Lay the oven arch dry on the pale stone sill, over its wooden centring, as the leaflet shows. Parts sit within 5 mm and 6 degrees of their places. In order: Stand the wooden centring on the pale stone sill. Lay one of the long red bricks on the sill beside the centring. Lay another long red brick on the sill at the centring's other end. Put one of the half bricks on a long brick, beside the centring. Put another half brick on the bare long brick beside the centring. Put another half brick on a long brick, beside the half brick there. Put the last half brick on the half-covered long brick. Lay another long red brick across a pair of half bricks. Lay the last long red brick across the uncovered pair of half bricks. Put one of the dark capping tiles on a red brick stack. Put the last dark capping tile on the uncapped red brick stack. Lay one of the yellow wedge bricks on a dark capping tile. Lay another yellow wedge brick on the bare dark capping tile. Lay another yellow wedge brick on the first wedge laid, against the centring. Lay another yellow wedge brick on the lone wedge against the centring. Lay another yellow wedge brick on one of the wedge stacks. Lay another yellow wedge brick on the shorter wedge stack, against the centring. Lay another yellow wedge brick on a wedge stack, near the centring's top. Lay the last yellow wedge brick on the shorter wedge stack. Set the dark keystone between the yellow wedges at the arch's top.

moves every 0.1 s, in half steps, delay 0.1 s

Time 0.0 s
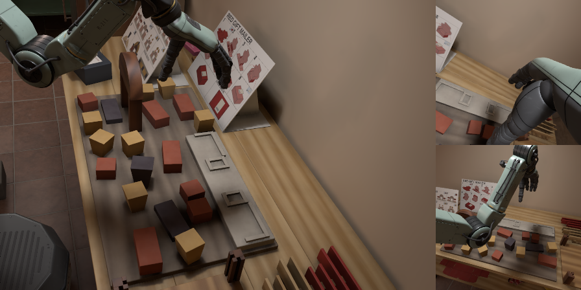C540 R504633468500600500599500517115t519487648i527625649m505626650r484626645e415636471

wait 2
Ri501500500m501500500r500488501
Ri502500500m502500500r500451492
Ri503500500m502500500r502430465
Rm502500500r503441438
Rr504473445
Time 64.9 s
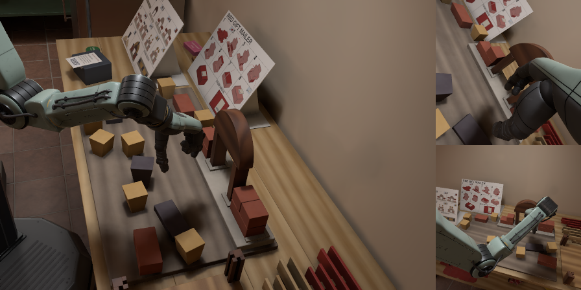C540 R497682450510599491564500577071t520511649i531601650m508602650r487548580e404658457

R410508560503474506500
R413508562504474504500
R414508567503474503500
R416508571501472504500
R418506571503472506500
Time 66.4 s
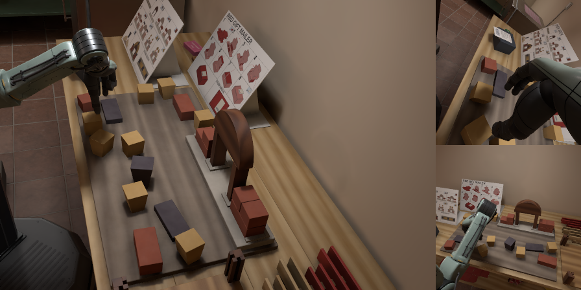C540 R436686513505600499489502599071t520511649i531601650m508602650r487548580e365665472

R455508600504470504500
R455508600501470504500
R456510598501468504500
R456518598501470504500
R459532596503472503500
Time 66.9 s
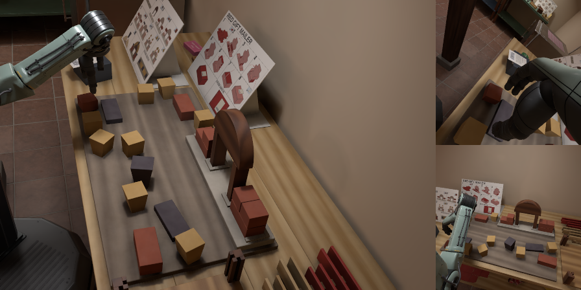C540 R424689539502600499460502592071t520511649i531601650m508602650r487548580e371665473

R462546584503474503500
R471564562503480503500
R483574539503488503500
R491564517
R497544506503498500500
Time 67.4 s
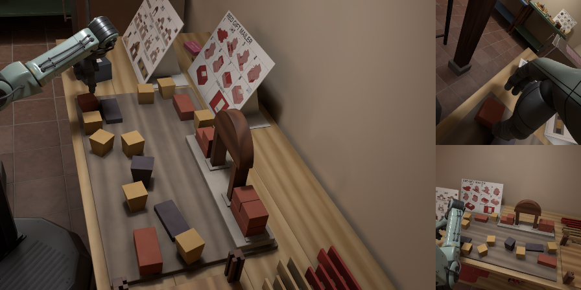C540 R416704556500600499444501583071t520511649i531601650m508602650r487548580e375665478

R499522501
hold
hold
R500502500
R499516499500502500500
R499530499
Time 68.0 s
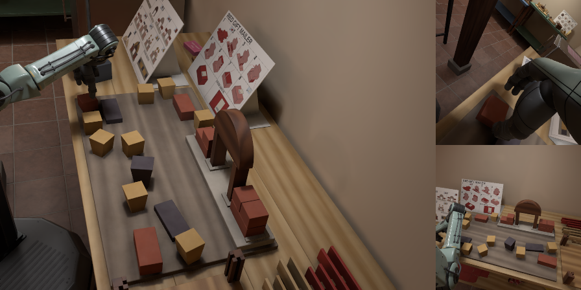C540 R416708557500600500444500583071t520511649i531601650m508602650r487548580e374665478

R500542500500502500500
R500548500t500502500i500498500m500498500
R500540500t500505500i500495500m500495500
R500528500m500495500
R499514499t499505500i500495500m500495500
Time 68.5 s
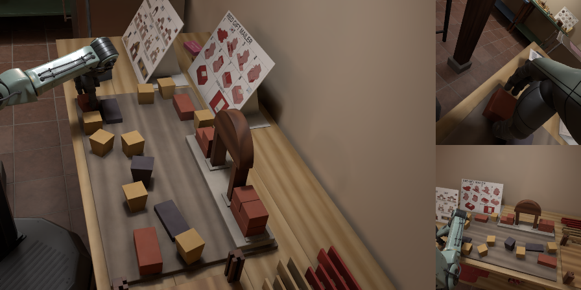C540 R416719557500600500445500583067t520513649i531599650m508600650r487548580e373665477

R499504499t499504500i500495500m500495500
Rt500504500i500495500m500495500
Rt500504500i500495500m500495500
Rt500504500i500495500m500495500
Rt500499500i500495500m500495500
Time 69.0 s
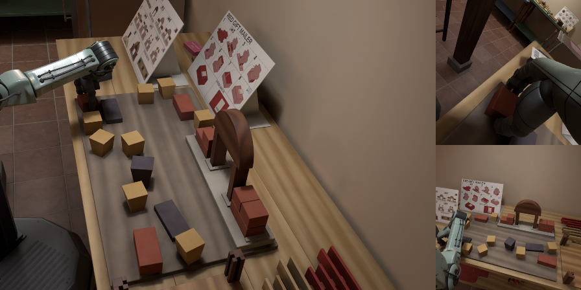C540 R416721557500600500445500583053t519519649i531592650m508592650r487548580e373665476

Rt501509499m500496499r500500499
Rt501521496i499492498m500492497r500500496
R500498500t502530493i499489497m499489496
R500480500500506500500t502528494r500500496
R501456499500514500500t502529494i499485497m499486496r500500497
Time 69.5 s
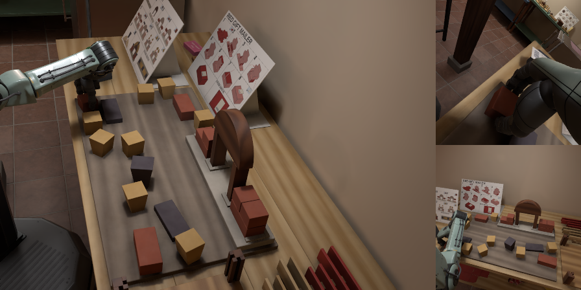C540 R416720557500600500445500584049t520522648i531590650m508590650r487549576e373665476

R506432497500522500500t502528494r500500497
R514416495500528500500r500500497
R534428489500534500500r500501497
R554450481500538500500
R568468475500538500500m500486496r500501497
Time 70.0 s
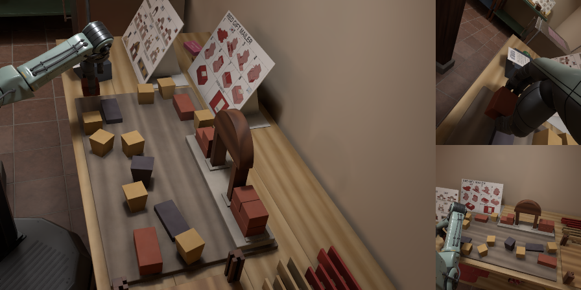C540 R421702555500600500469500595048t519522648i531589650m508589650r487549571e371665474

R577480473500536500500
R584488471500536500500
R585492470499538499500r500502498
R587496469499538499500
R587496469499538499500
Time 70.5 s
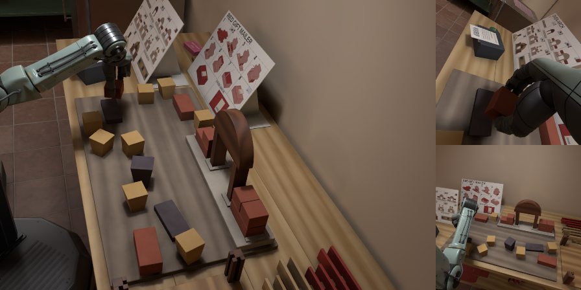C540 R443698547499600500505500600048t519522648i531589650m508589650r487551568e375665476

R588496470499538499500
R588496470499536499500
R590494469499536499500
R588496467499538499500
R587494469500538497500
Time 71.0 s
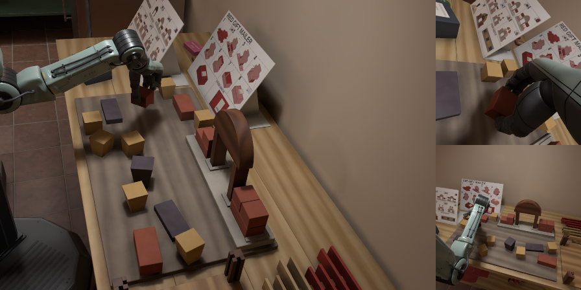C540 R468697538499600500539500592048t519522648i531589650m508589650r487552567e383664478

R587494469500538497500
R588496470499538499500
R588494470499536499500
R588494470499536499500
R588494470499538499500
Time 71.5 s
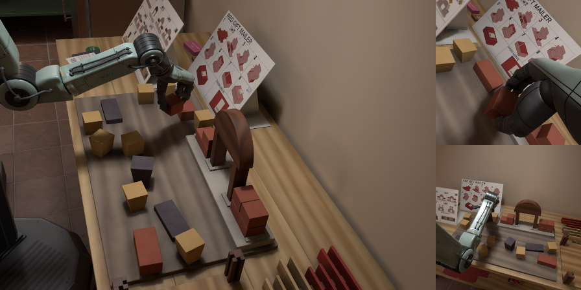C540 R492696529499600500569500572048t519522648i531589650m508589650r487552567e394661480

R588494470499538499500
R587496469497538497500
R580502470497536497500
R567508474500532497500
R541518479500524497500
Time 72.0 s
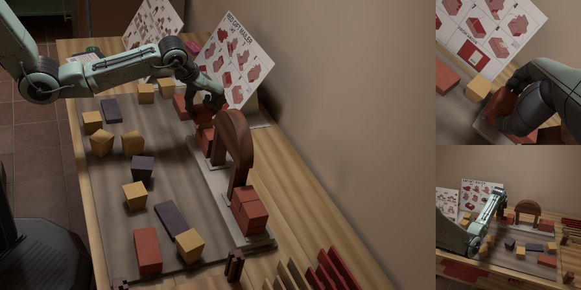C540 R515696521499600500590501543048t519522648i531589650m508589650r487552567e408657482

R519524485499514499500
R504516493499506499500
hold
R499500501
hold
